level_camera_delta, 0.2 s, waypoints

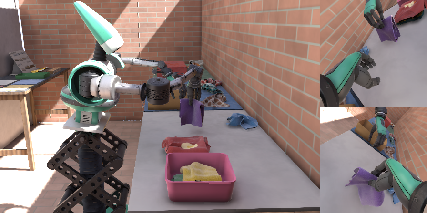R 155 431 1649, 0 100 7, 3 -7 100, 6, tips 15 31 125, 22 52 126, 5 53 127, -13 48 122, -27 49 109. L 95 459 1881, 10 99 -9, -73 14 67, 40, tips 15 -20 124, 21 -74 125, 4 -74 126, -12 -75 122, -27 -77 109. Base. Camera 600, -1 27 96, 100 2 0

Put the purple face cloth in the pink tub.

R510480460501516499494t505542479i496476489m501486493r500500499l500500500 L500500500500499500501t500500500i500500500m500500500r500500500l500500500 B500501500
